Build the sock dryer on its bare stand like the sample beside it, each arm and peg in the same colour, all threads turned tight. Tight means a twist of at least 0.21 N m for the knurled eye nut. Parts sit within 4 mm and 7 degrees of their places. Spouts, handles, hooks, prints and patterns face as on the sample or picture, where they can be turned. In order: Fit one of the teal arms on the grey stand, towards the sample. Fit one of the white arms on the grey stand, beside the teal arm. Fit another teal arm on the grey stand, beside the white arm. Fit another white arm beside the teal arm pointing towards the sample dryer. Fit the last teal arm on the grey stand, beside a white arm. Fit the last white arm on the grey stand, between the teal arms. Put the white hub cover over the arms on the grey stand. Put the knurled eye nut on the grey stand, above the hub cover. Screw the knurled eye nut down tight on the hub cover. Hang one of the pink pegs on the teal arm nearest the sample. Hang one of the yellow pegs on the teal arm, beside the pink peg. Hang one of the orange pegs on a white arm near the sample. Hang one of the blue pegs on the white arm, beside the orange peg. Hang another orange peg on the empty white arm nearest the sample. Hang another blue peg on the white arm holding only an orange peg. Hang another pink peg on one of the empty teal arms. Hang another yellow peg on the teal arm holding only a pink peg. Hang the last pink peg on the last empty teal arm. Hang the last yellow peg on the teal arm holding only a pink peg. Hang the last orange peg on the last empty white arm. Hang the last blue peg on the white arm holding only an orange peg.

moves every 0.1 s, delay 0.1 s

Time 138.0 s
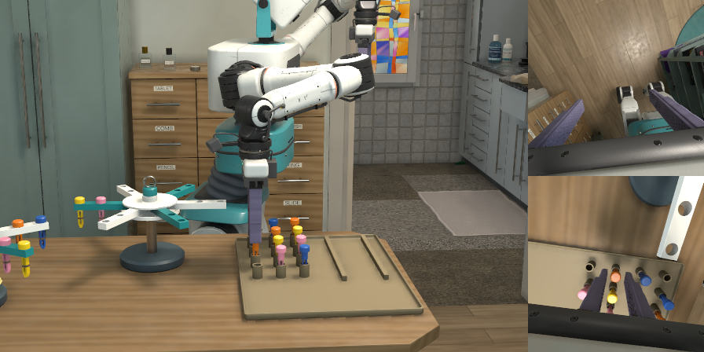C515 R493640647500600500494500600033e549561697 L572586829500600500480500402128e556533901

hold
hold
hold
hold
R500498500
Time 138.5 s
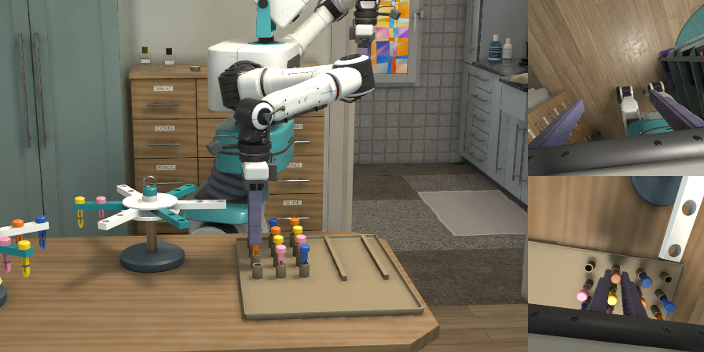C515 R493641647500600500493500600019e549561696 L572586829500600500480500402128e556533901

R500490500
R500480500500501500500
R499465501500502500500
R496452502500504500500
R489447506500510500500
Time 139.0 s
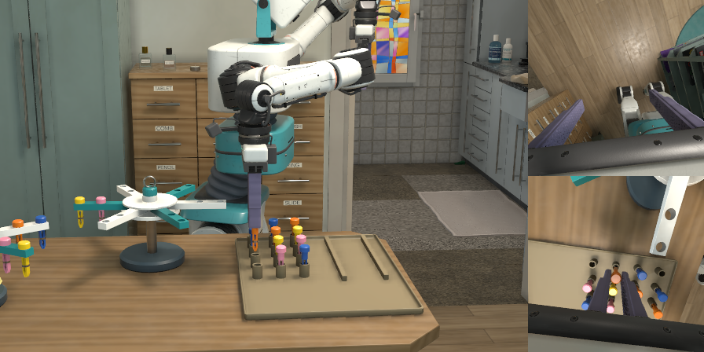C515 R493629647500600499495501600019e549557698 L572586829500600500480500402128e556533901

R481447510501516500500
R472451514501519500500
R463457518501521500500
R456465521500522500500
R452472523500522500500
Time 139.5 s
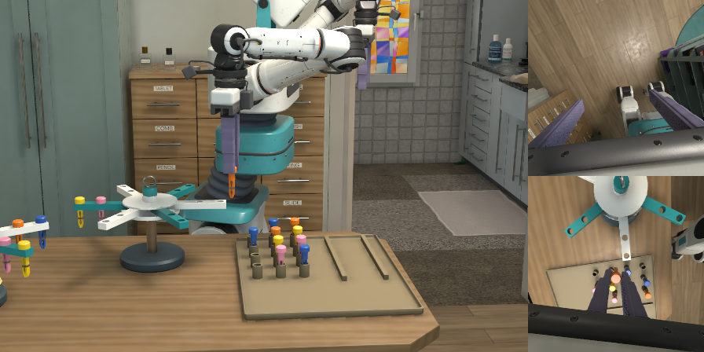C515 R479603654500600499527501596019e543546695 L572586829500600500480500402128e556533901

R450479525501522500500
R448485526501522501500
R446492527501521501500
R446497527501521501500
R446503526500522501500
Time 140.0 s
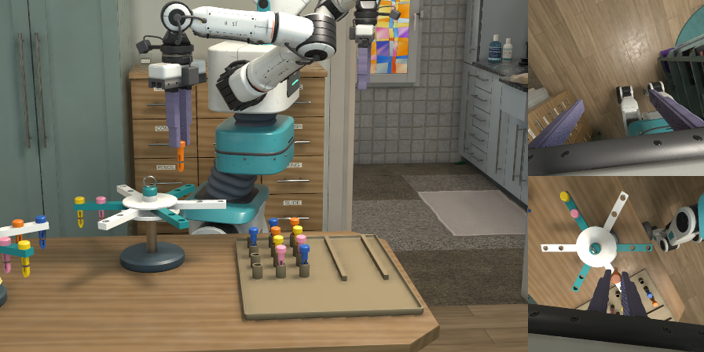C515 R451594668500600500563500577019e526539682 L572586829500600500480500402128e556533901

R447509526500521501500
R452516524501517501500
R459522519501513501500
R474523512500508501500
R488519506
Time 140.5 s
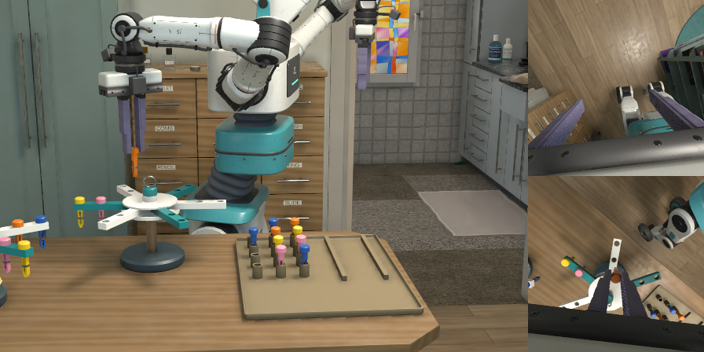C515 R426602681500600500585499553019e501539670 L572586829500600500480500402128e556533901

R496510502
R499503500
R500500499500500500500
hold
R500501500
R500505500
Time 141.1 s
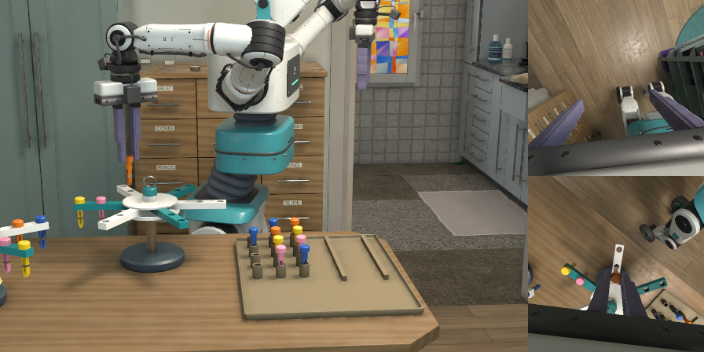C515 R424605681500600500585500552019e498540668 L572586829500600500480500402128e556533901

R501509500
R500513500
R500516500
R500520501
R500523500
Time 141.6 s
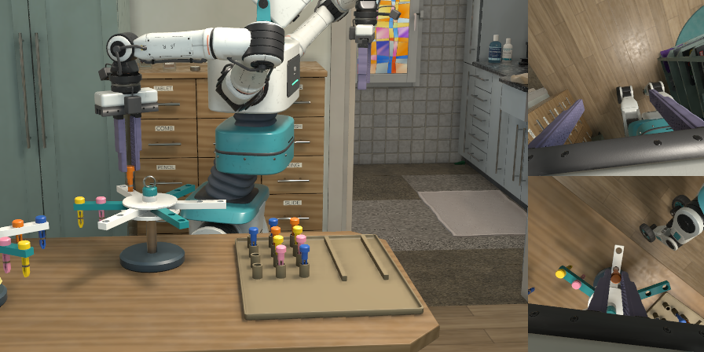C515 R424612682500600500585500552019e498541668 L572586829500600500480500402128e556533901

R500522500
R500519500
R500513500
R500508500500500500514
hold
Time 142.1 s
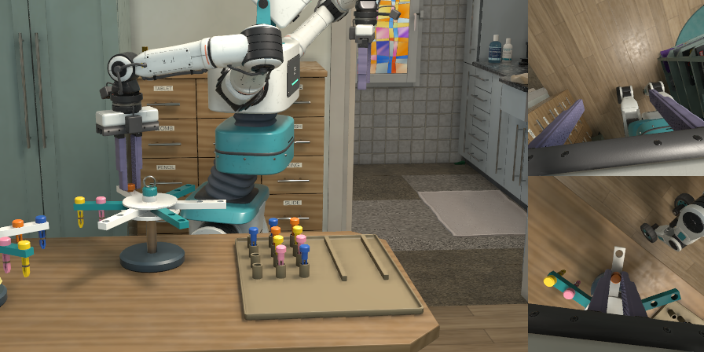C515 R424622682500600500585500552019e497543667 L572586829500600500480500402128e556533901

hold
hold
hold
hold
R500491500
R501482500
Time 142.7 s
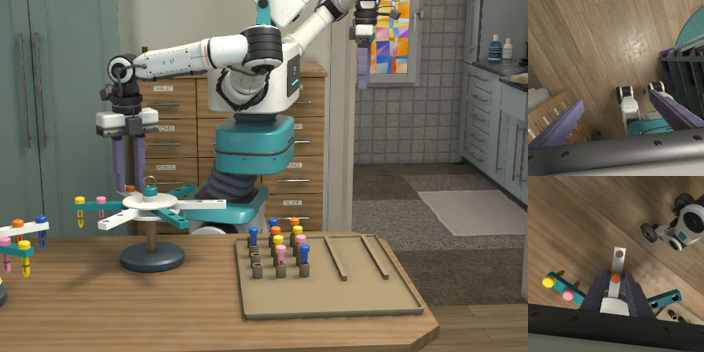C515 R424622682500600500585500552033e497543667 L572586829500600500480500402128e556533901

R509476497500498500500
R520475494500494500500
R535479490500487500500
R546485487500480500500
R553492485500477500500
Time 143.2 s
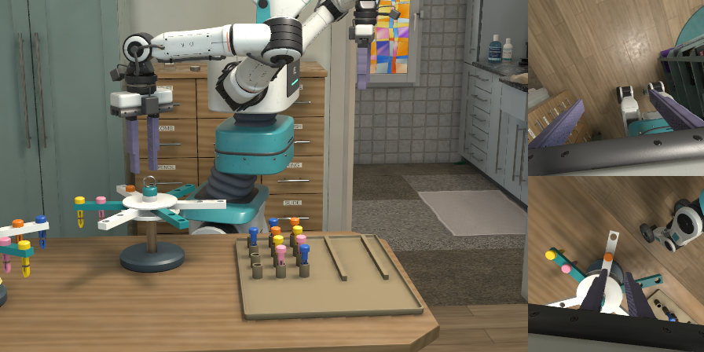C515 R435610678499600500577501564033e508539672 L572586829500600500480500402128e556533901

R555497485500476499500
R554502485501475499500
R554507485501475499500
R554511485500476499500
R552515485499476499500
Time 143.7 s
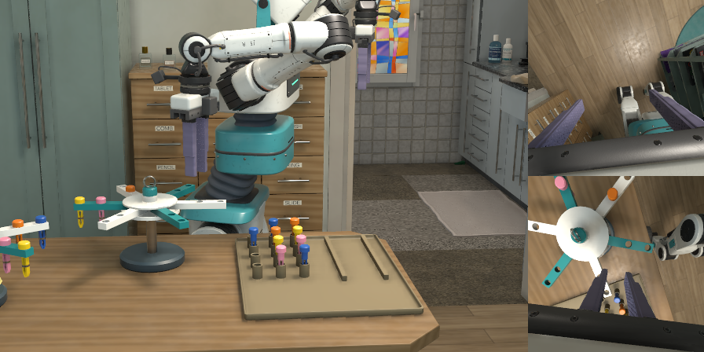C515 R465611670499600501540500592033e535539690 L572586829500600500480500402128e556533901

R550520485499476499500
R547526486500476499500e521508529
R539531488500480499500
R530533491500485499500
R517528495499491499500
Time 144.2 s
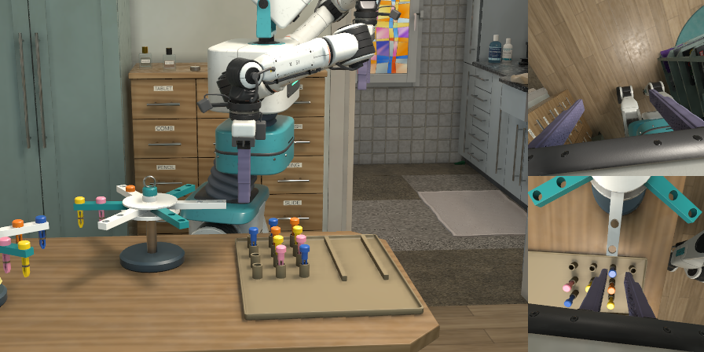C515 R489625663499600500499500600033e549545706 L572586829500600500480500402128e556533901

R507521498499496499500
R501511499
hold
hold
hold
R500507500
